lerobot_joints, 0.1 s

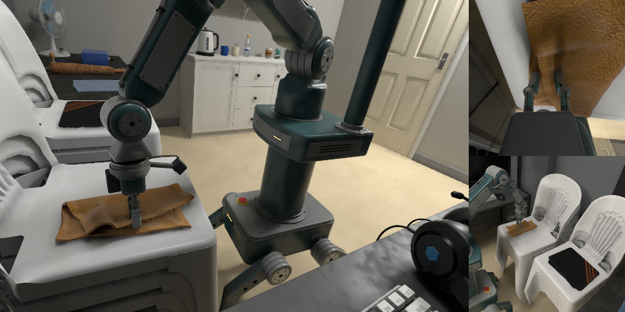R joints -21 56 91 11 32 7, 532 216 698, -1 10 -100, 9 -99 -10, 24. Base. Camera 546 653 1054, -40 -81 -44, -91 39 11
{"j1.pos": -20.8, "j2.pos": 56.4, "j3.pos": 90.8, "j4.pos": 10.6, "j5.pos": 31.8, "j6.pos": 6.5, "grip.pos": 34, "forward.pos": 0.0, "left.pos": 0.0, "turn_left.pos": 0.0}

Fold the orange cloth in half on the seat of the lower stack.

{"j1.pos": -20.1, "j2.pos": 56.5, "j3.pos": 91.2, "j4.pos": 11.1, "j5.pos": 31.4, "j6.pos": 5.3, "grip.pos": 21, "forward.pos": -0.1, "left.pos": 0.2, "turn_left.pos": 0.0}
